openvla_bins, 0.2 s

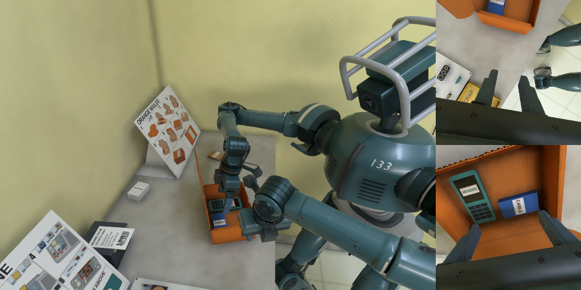R 19 181 916, -16 85 50, 13 52 -84, 94. L 100 225 694, -5 62 79, 98 -11 14, 35. Base. Camera 742, -2 -85 -53

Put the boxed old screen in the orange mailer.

126 102 163 128 144 139 217 128 128 128 128 128 128 80 128 128 128
